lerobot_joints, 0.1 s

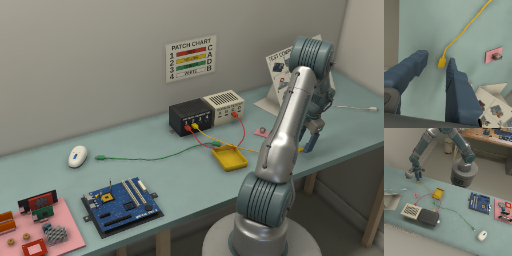R joints 44 36 101 20 37 15, 488 -373 875, 23 7 -97, 94 25 24, 43. Torso joints 137. Base. Camera -792 472 1909, 79 -25 -56, -29 -96 2
{"j1.pos": 44.3, "j2.pos": 36.4, "j3.pos": 101.0, "j4.pos": 20.4, "j5.pos": 37.1, "j6.pos": 14.9, "grip.pos": 48, "t1.pos": 136.9, "forward.pos": 0.0, "left.pos": 0.0, "turn_left.pos": 0.0}

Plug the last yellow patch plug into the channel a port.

{"j1.pos": 44.0, "j2.pos": 37.4, "j3.pos": 100.7, "j4.pos": 20.7, "j5.pos": 36.6, "j6.pos": 14.6, "grip.pos": 41, "t1.pos": 136.9, "forward.pos": 0.0, "left.pos": 0.1, "turn_left.pos": 0.0}
